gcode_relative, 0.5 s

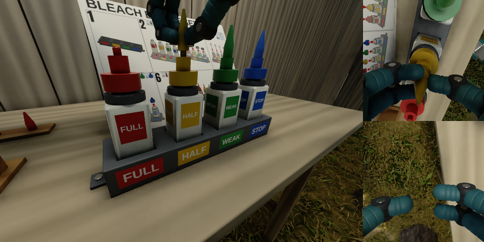R 359 -319 174, 1 1 -100, 94 34 1, 20, tips 0 -19 129, 12 18 131, -12 18 131. L 377 -4 165, 3 6 -100, -77 -63 -6, 3, tips 0 11 129, 12 -8 130, -12 -9 130. Base. Head 0 25. Camera 188 0 147, 91 0 -42, 0 -100 0

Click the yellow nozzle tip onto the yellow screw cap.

T2 G91 G1 X-0.5 Y-0.2 Z-5.3 A0.0 B0.0 C0.0 S0.0
T2 M100 (thumb) 0.0 -1.0 -0.6
T2 M100 (index) 0.0 2.7 -1.3
T2 M100 (middle) 0.0 1.9 -1.4
